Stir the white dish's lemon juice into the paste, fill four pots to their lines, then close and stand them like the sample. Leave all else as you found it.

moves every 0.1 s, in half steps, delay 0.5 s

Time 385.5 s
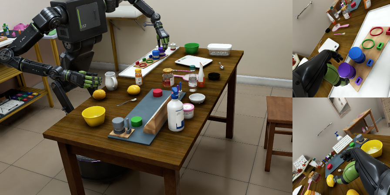C527 R423653617588526539541499409066t515506625i521587626m504588625r488588622l473587610e301625642 L517674793500600500456500590066t515494625i524413625m506413625r490460566l478460559e455578832

L492448389
L491450388500502500500
L491458391
L490470393e566464450
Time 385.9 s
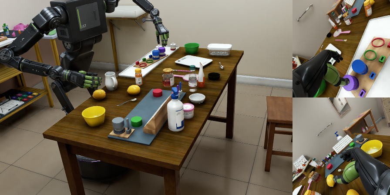C527 R423653617588526539541499409066t515506625i521587626m504588625r488588622l473587610e301625642 L515663780500600500457500590066t515494625i524413625m506413625r490460566l478461559e455571831

L491482396497502501500e567484453
L490490397e559528470
L491496400499502502500
L492496394
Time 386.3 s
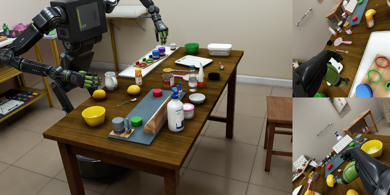C527 R423653617588526539541499409066t515506625i521587626m504588625r488588622l473587610e301625642 L513652757500600501458500591066t515494625i524413625m506413625r490460566l478461559e464560825

L492498389
L491496384
L490498381499502497500
L489498380
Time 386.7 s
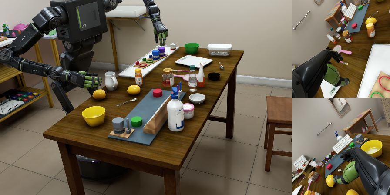C527 R423653617588526539541500409066t515506625i521587626m504588625r488588622l473587610e301625642 L511649735500600500460500592066t515494625i524413625m506413625r490460566l478461559e477558817

L485498378500504500500
L483500377
L486500376
L487506379501502498500
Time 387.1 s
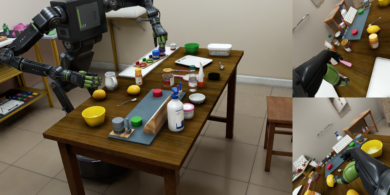C527 R423653617588526539541499409066t515506625i521587626m504588625r488588622l473587610e301625642 L509649711500600500460500591066t515494625i524413625m506413625r490460566l478461559e489590811

L485514383
L486524385498504499500e500524389
L486536388e491518396
L489544392
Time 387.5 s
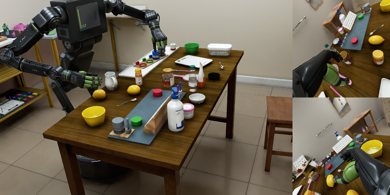C527 R423653617588526539541500409066t515506625i521587626m504588625r488588622l473587610e301625642 L507649689499600500461500592066t515494625i524413625m506413625r490460566l478461559e497618785

L488550394498502499500
L489554399
L490554406498502499500
L492552426
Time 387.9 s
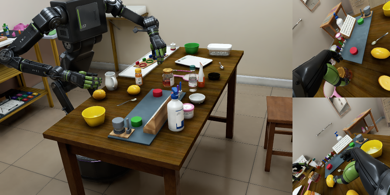C527 R423653617588526539541500409066t515506625i521587626m504588625r488588622l473587610e301625642 L505652663500600500463499593066t515494625i524413625m506413625r490460566l478461559e498626758

L494552450
L497544473
L500534493
L502520501
